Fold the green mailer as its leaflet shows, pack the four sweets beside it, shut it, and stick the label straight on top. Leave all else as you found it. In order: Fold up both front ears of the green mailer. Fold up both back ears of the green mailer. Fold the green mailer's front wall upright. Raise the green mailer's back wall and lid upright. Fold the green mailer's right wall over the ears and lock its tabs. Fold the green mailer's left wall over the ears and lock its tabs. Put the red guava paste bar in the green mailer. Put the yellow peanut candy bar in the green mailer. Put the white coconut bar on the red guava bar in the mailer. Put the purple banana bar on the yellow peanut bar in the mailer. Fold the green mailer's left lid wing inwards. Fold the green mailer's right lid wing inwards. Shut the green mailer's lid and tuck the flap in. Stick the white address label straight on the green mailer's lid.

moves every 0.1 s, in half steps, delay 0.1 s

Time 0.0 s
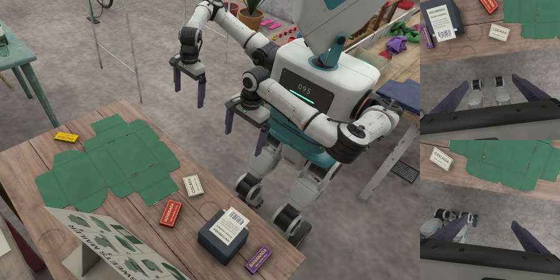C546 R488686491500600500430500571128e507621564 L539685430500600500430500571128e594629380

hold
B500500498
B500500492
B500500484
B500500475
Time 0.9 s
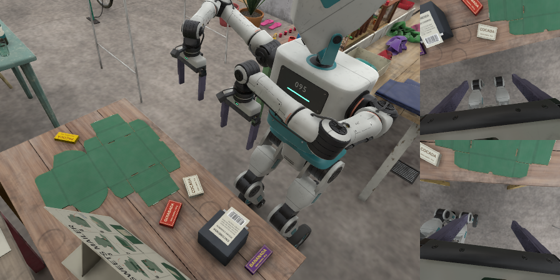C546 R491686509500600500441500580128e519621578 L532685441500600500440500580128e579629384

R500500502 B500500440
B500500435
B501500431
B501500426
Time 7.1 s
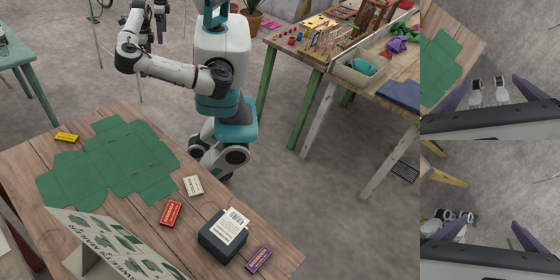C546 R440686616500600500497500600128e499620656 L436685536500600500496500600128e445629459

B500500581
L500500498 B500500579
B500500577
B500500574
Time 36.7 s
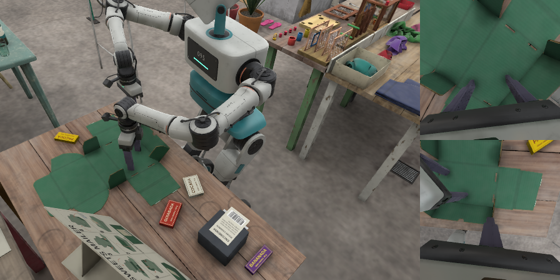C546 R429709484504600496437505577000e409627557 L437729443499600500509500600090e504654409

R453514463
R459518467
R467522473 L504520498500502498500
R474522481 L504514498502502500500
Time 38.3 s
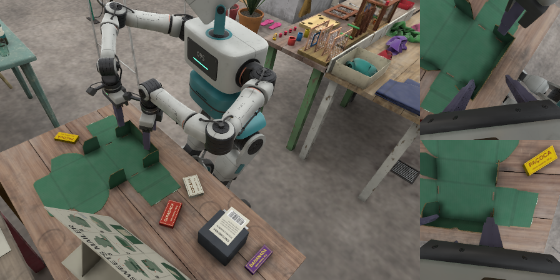C546 R419712475503600496437505577000e409630551 L450717457490599512510489599090e515652401

L475554479
L476540481
L484536488
L494536496
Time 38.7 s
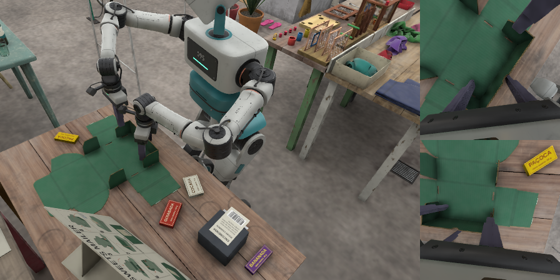C546 R419712475503600496437505577000e409630551 L446727453490599512510489599090e514657402

L498522500
hold
hold
hold
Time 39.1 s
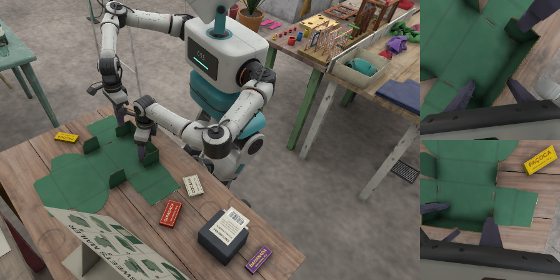C546 R419712475503600496437505577000e409630551 L446728453490599510510491599090e513657403

R498486500502512500500 L498518496506502500492
R494464498502526498540 L498518492
R486466488500534498540
R480484481502536498540e506484486 L498518492504500500500
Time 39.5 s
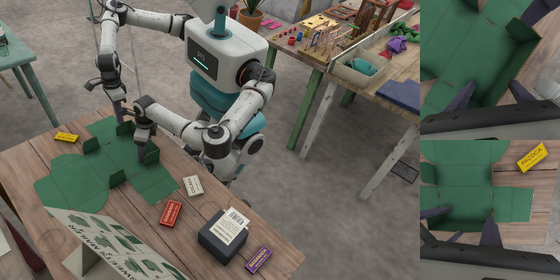C546 R418707475503600496450505586013e409628551 L446728453490599510511491599086e514657402

R479498479502534498540
R475502479502534500540
R475504479502536500535
R475504477502534500500
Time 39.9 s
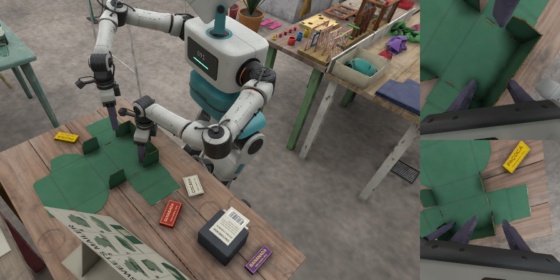C546 R413706470503600496475504597088e411627547 L446728452490599509510492599082e514656402

R475504477500534498500
R475504477500534498500
R475504477500536500500
R475504477502536500500
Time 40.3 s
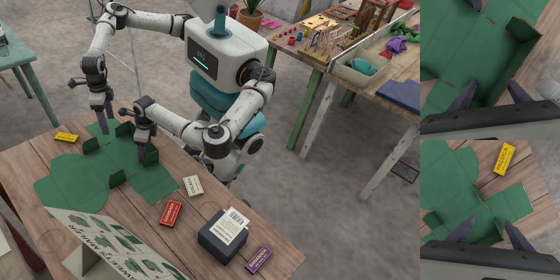C546 R408707466503600496501504600088e412628542 L446728452490599509510492599082e514656402

R475504477502534500500
R475504477500534500500
R475504477500534500500
R475504477502534498500
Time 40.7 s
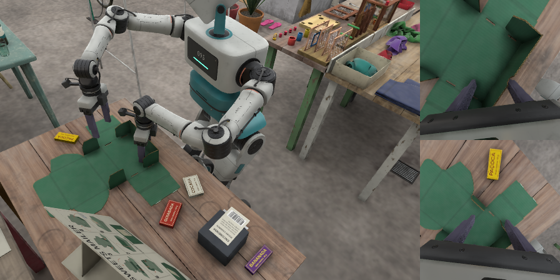C546 R403707461502600497527503596088e413629537 L446728452490599509510492599082e514656402

R475504479502534498500
R475504479500534500500
R475504477500534500500
R475504477502536500500
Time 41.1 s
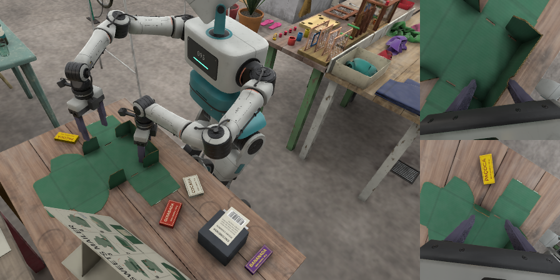C546 R397707457502600497551501586088e416632530 L446728452490599509510492599082e514656402

R475506477502536500500
R475512477500532500500
R480536483500524500500
R488562490500516500500
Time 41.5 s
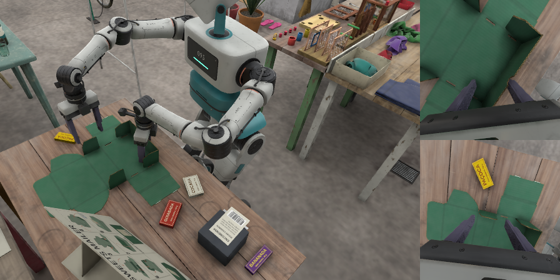C546 R393711453502600498570500571088e419636523 L446728452490599509510492599082e513656402

R494578494500508500500
R498580498
R506552506
R512516512e487486522
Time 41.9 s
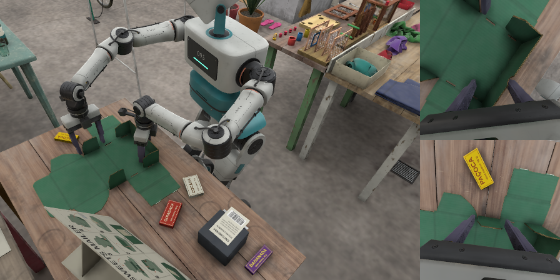C546 R393726453502600498573500569088e419644523 L446728452490599509510492599082e514656402

R512486512
R512474510
R514470510
R518468512
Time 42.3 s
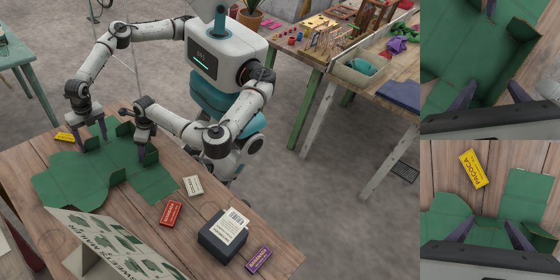C546 R395721455501600497573501569088e417638527 L446728452490599509511492599082e514656402

R522468517
R525470521
R529476525
R531482527
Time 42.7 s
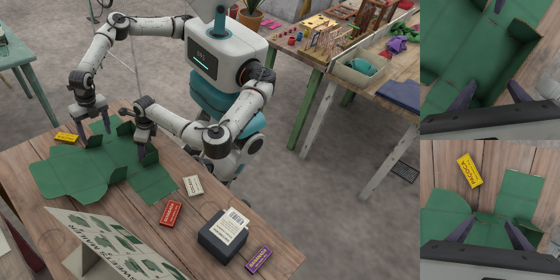C546 R400714459501600496573502569088e414631533 L446728452490599510511491599082e514657402

R533488529
R535494529
R535500529
R533506529
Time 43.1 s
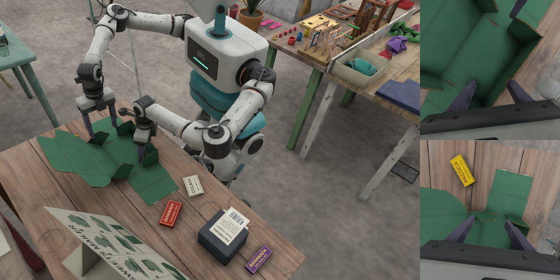C546 R406711464500600495573503569088e413627540 L446728452490599510511491599082e514657402

R531514527
R527518527504500494468
R523522523
R517522520
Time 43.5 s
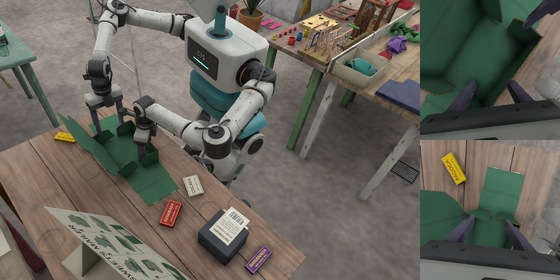C546 R411711469500600495573503568088e412625545 L446728452489599510511492599082e514657402

hold
R502516504
hold
hold
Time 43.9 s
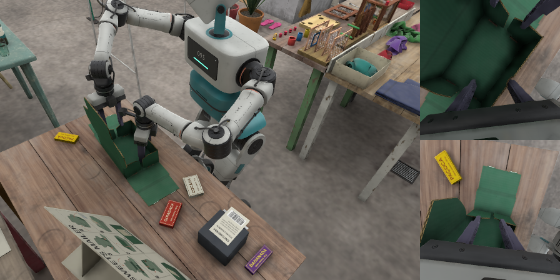C546 R412712470502600496573502569056e411626545 L446728452490599510511492599082e514657402

R500508500 L510474502508498500500
R500506500 L520432507510498502500
L524402505510498504500
L524400499510498504463
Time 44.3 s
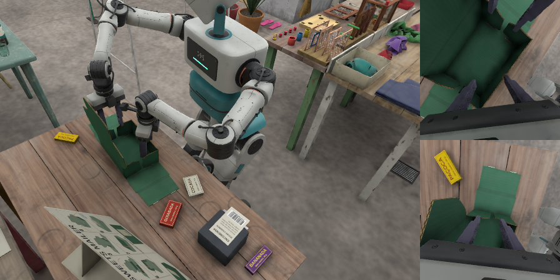C546 R412712470502600497573501568056e411625545 L449716453488598514511487599082e518652399

L518418486508490502500e530460483
R500508500502498500500 L511444478504480498500
L501474472498472494500
L493496468496468492500
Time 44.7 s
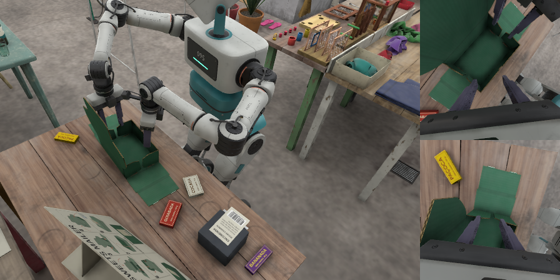C546 R412712470502600497572501569056e412626545 L452703449486598515497485599052e523645397

L491506466494466490500
L491506464494466490500
L491506464494466490500
L491506466494466490500
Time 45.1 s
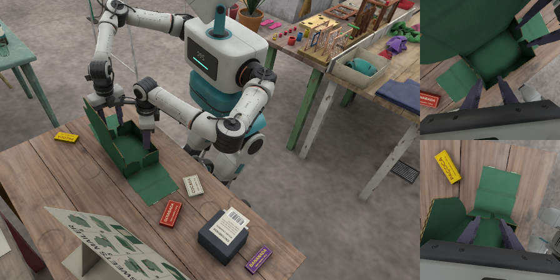C546 R412712470502600497572501569056e412625545 L450704441490599508471490595045e521644398

L493506466494466490500
L493506466494466492500
L491508466494466492500
L491514468494468490485
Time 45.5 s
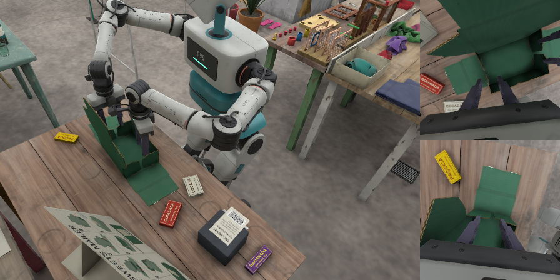C546 R412712470502600497572501569056e412625545 L448705434496600502447496585045e518643399

L493544476496476492500
L496576484498486496500
L498596492
L498598498500498500460
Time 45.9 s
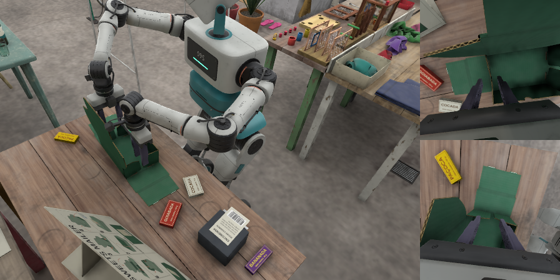C546 R412712470502600497572501569056e412625545 L447719430501600500437500577030e516649400

L500572500500500502470
L500540500
hold
L502528500500500500500
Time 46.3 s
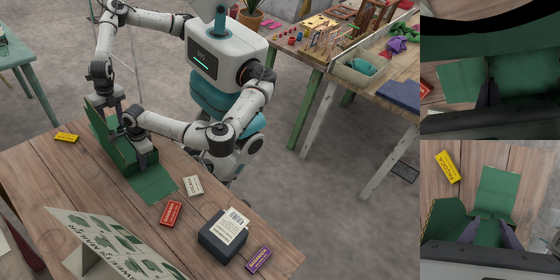C546 R413712470501600497572501569056e412626545 L447726430500600500437500577002e516653401

hold
hold
R496480504498486498460 L502516498
R492458512496472500460 L502506498
R484464518494466502460e495484538 L502504498
